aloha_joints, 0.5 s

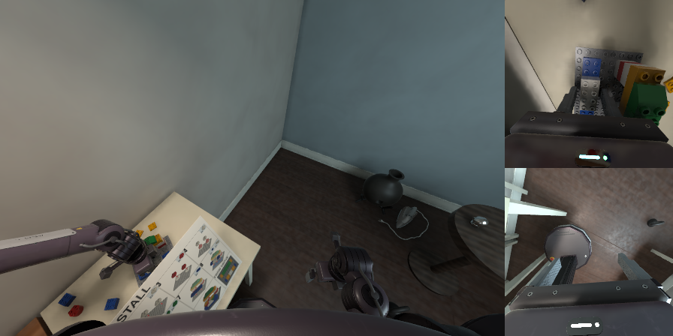R joints -42 -7 8 130 -5 -88 -5, 242 -250 117, 0 0 -100, 0 -100 0, 110. L joints 68 72 -120 100 -39 -15 60, 314 385 42, 0 0 -100, 79 61 0, 45. Torso joints 943. Base. Camera 131 1 803, 67 -1 -75, -2 -100 0
[1.179, 1.257, -2.102, 1.746, -0.683, -0.256, 1.056, 0.41, -0.726, -0.121, 0.141, 2.270, -0.090, -1.536, -0.096, 1.00, 0.943, 0.000, 0.000, 0.000]

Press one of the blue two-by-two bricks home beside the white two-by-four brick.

[1.221, 1.343, -2.083, 1.821, -0.742, -0.264, 1.011, 0.41, -0.729, -0.122, 0.141, 2.271, -0.090, -1.534, -0.096, 1.00, 0.944, 0.000, 0.000, 0.001]
